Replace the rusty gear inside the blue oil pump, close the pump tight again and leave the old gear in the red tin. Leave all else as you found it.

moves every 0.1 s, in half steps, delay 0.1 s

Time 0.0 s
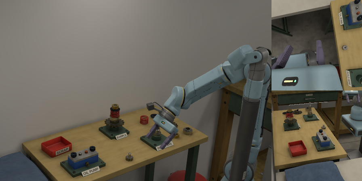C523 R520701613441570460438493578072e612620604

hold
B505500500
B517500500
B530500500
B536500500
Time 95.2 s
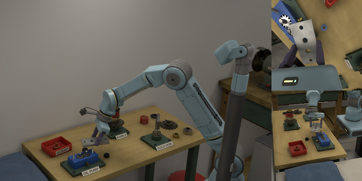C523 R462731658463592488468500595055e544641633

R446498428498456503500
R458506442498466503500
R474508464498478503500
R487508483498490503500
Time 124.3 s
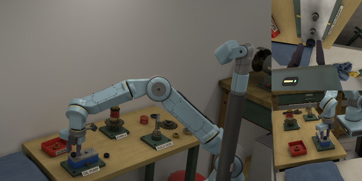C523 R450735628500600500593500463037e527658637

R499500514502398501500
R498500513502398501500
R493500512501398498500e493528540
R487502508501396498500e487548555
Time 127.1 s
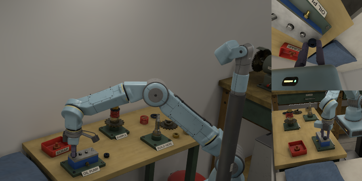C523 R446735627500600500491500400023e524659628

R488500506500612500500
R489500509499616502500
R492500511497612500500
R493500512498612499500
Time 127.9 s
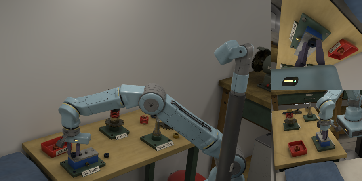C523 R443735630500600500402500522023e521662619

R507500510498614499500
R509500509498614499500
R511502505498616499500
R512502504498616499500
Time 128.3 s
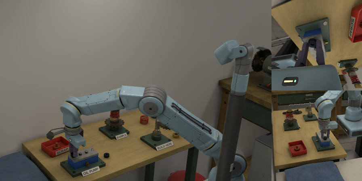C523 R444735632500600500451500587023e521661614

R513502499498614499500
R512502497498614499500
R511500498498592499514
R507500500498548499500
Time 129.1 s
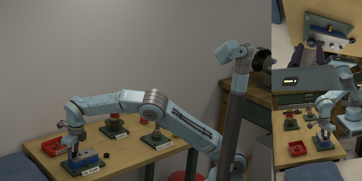C523 R447735633500600500534500594037e522661607

R484500495502386501500
R483500493502384501500
R486498492500384500500
R488500489500388500500
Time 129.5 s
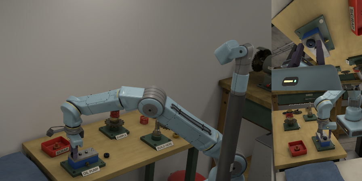C523 R444735633500600500451500587037e521662614

R489500487502388501500
R493500485502386501500
R499500484503386500500
R506502485503384500500
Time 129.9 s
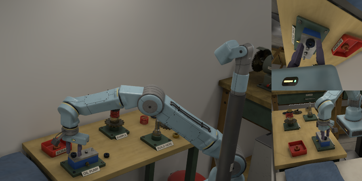C523 R442735631500600500402500520037e520663619

R511500488500398500463
R508498496500442500500
R503500500500482500500
hold
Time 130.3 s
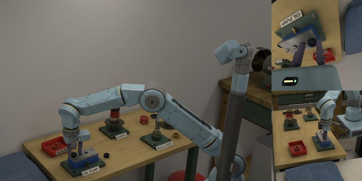C523 R443735629500600500411500453029e522661623

hold
hold
R500500500500514500500
R499500504500558500500
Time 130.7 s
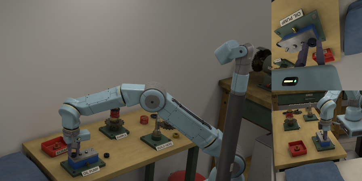C523 R443735629500600500412500452023e522661623

R499500509500596500500
R500500510498612499500
R502500511498616499500
R505500514498616499500
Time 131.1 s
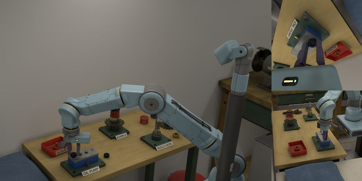C523 R443735630500600500400500509024e521661619

R507500510498614499500
R510500507498616499500
R509500504500614500500
R510500503500618500500
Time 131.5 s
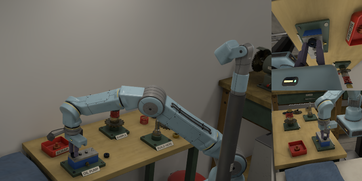C523 R444735632500600500441500581024e521662614

R512500501498616499500
R510502500497602500500
R508502499498582499500
R507500497500558500500
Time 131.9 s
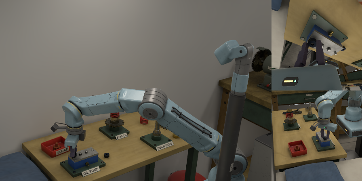C523 R447735633500600500527500596024e521662606

R504500498500540500500
R503500500500526500500
R500500500500516500500e498506489
R500500500500510500500
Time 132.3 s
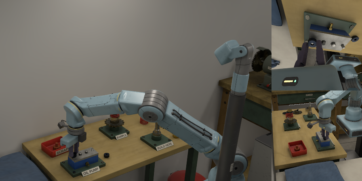C523 R447735632500600500550500587024e522662604

hold
hold
R500500500500502500510
R500500500500502500508
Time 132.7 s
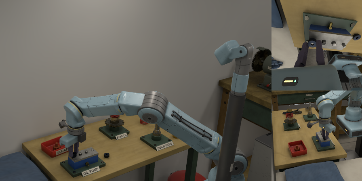C523 R447735632500600500553500585023e521663603

R500500500500500500500
hold
hold
R502496501
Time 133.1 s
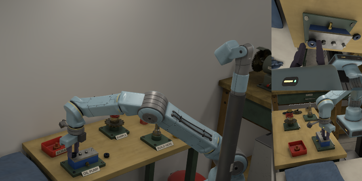C523 R447735632500600500554500584032e521663603

R503492502500494500500
R507486510500480500500
R513484519500458500500
R520488527500428500500
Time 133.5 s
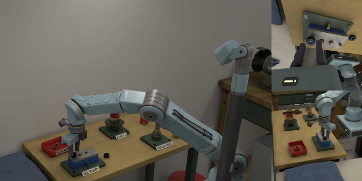C523 R449733634500600500544500590032e522661604

R525494530502406501500
R526498532502396501500
R526500529502392501500
R527502527502392501500
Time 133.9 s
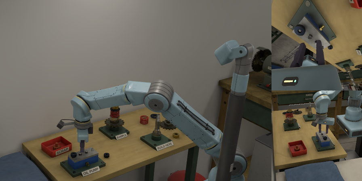C523 R454731640500600500475500597032e527655612

R530502524501390498500
R534502522501388498500
R535502520502386501500
R539506521502384501500
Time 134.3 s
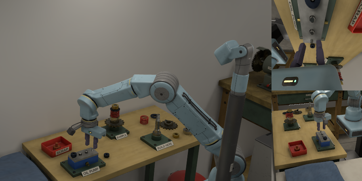C523 R461732645500600500412500547032e532649621

R542514521503384500500
R544528517501386498500
R544540517501390498500
R541546518502404501500
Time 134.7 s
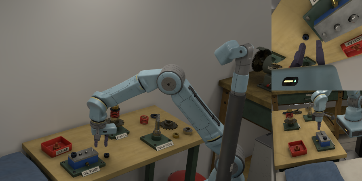C523 R470737650500600500407500463032e538645630

R535546513502422501500
R521532508500452500500
R509520504501478498500
R504508501501492498500
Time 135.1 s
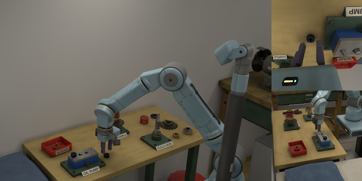C523 R476745652500600500436500423032e541644637

R503502500500498500500
hold
hold
hold
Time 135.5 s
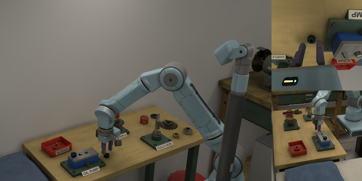C523 R477745652500600500438500422032e541645637

R500510503
R502520504
R502522504
R502516504500500500468
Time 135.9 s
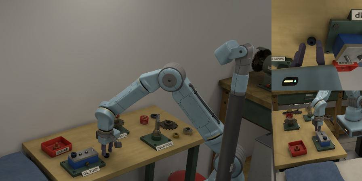C523 R477748653500600500437500422032e540645638

R502508504
R503502502
R502500501
hold
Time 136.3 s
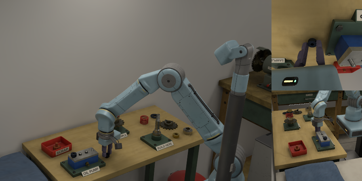C523 R477750653500600500437500422024e539646639

hold
hold
hold
hold
R500494497500492500500
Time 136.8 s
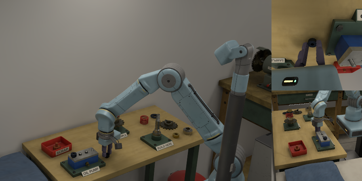C523 R477750653500600500437500422023e539646639

R499486494500478500500
R496478492500452500500
R494474488500426500500
R493470485502402501500
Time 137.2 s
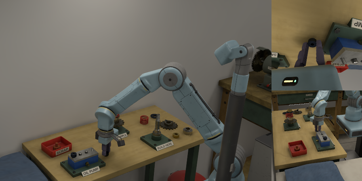C523 R477746652500600500460500408023e541645639

R495470484502392501500
R492470487502388501500
R493472490502390501500
R491472491503392500500
